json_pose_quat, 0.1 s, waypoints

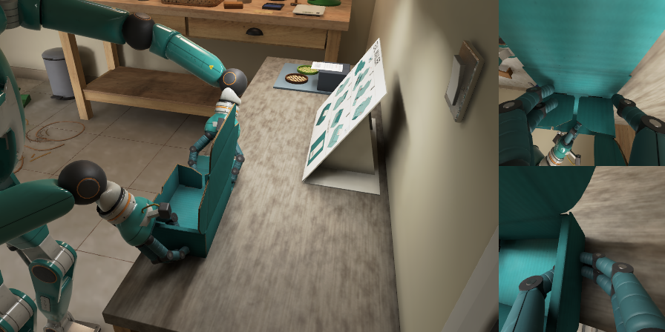R 591 -81 820, 52 29 -80, 16 -96 -25, 4, tips 0 -16 145, 12 4 144, -12 5 144. L 576 173 827, -5 -64 -76, 100 2 -7, 82, tips 0 53 146, 12 -48 146, -12 -44 147. Base. Camera 837 -563 1383, -18 80 -57, 97 24 2
{"right": {"position": [0.591, -0.081, 0.820], "rotation": [0.143, -0.949, -0.043, -0.278], "gripper": 0.004, "thumb": [0.000, -0.016, 0.145], "index": [0.012, 0.004, 0.144], "middle": [-0.012, 0.005, 0.144]}, "left": {"position": [0.576, 0.173, 0.827], "rotation": [0.219, 0.650, 0.678, -0.264], "gripper": 0.082, "thumb": [0.000, 0.053, 0.146], "index": [0.012, -0.048, 0.146], "middle": [-0.012, -0.044, 0.147]}, "base": [0.000, 0.000, 0.000]}

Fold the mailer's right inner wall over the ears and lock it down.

{"right": {"position": [0.585, -0.084, 0.807], "rotation": [0.134, -0.963, -0.035, -0.231], "gripper": 0.000, "thumb": [0.000, 0.011, 0.131], "index": [0.012, -0.012, 0.136], "middle": [-0.012, -0.010, 0.137]}, "left": {"position": [0.576, 0.174, 0.831], "rotation": [0.223, 0.648, 0.677, -0.267], "gripper": 0.079, "thumb": [0.000, 0.050, 0.146], "index": [0.012, -0.048, 0.147], "middle": [-0.012, -0.043, 0.147]}, "base": [0.001, 0.000, 0.000]}
